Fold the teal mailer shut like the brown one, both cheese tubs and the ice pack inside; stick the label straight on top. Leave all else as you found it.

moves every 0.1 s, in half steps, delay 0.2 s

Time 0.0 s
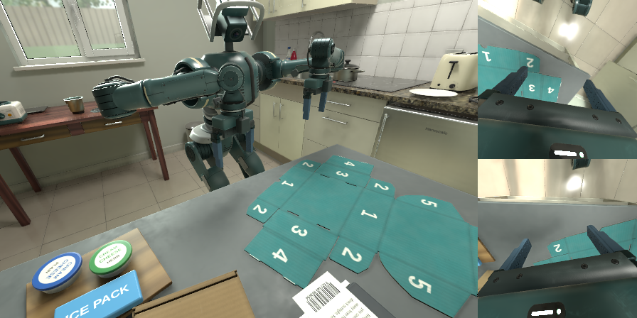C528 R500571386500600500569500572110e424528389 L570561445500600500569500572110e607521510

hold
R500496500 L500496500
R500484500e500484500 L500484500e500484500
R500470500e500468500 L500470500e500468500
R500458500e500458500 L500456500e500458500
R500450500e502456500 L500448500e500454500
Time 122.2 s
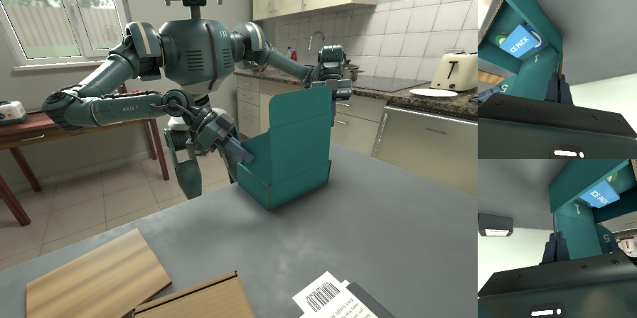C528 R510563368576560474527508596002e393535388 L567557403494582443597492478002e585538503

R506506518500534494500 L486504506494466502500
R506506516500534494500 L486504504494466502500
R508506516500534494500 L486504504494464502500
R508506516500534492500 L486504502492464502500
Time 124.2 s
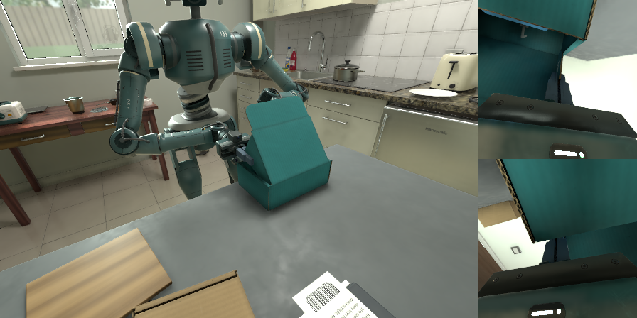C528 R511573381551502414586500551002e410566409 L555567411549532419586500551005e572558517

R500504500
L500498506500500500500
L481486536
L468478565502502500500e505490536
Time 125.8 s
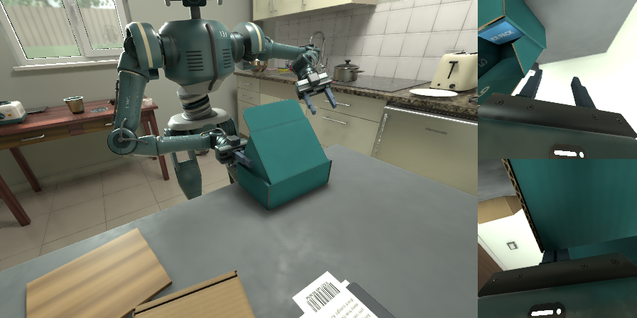C528 R511574381552499414586501552002e410566409 L572547423515560422596473498057e590516537

L493444462522528493500
L483448460524528493500
L467458457524526493500
L453470457522526491500e502488398
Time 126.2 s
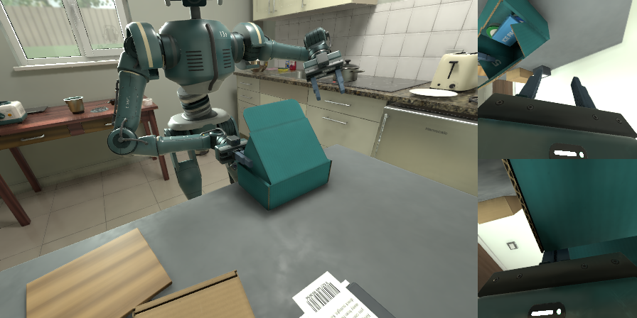C528 R511574381552499414586501552002e410566409 L570535415504572431592470474057e593516521

L443486461522526491500
L439496463522526493500
L437502465522526493500
L437504465522526493500
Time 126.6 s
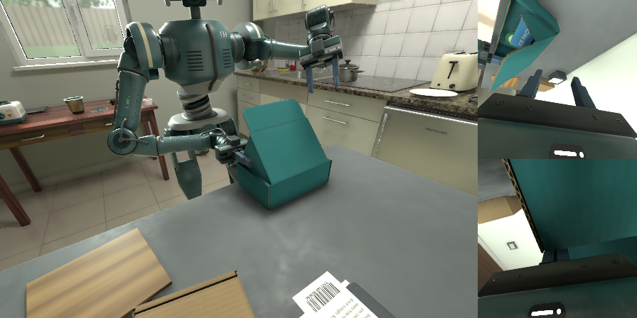C528 R511574381552499414586501552002e410566409 L558530406496583445582471451057e592514498

L433506466522526493500
L435510470520526490500
L435516474520526490500
L434522478522526493500
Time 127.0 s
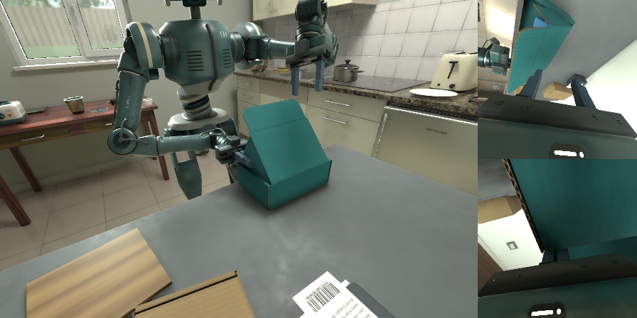C528 R511574381552499414586501552002e410566409 L544532399493592461568476431057e586511479

L434532484522526493500
L442534491520524492500
L466522495512514496500
L488506498
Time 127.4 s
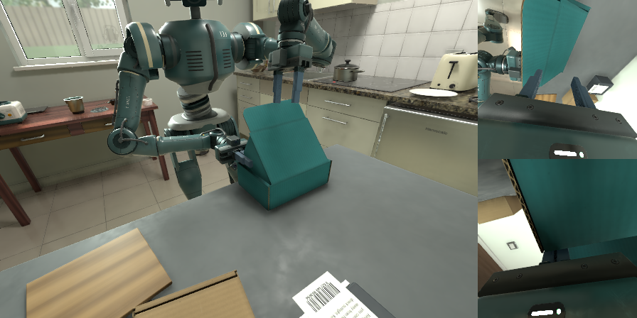C528 R511574381552499414586501552002e410566409 L530538395492597478552485416057e576509465

L500502500500500500500
hold
hold
hold
L494516516
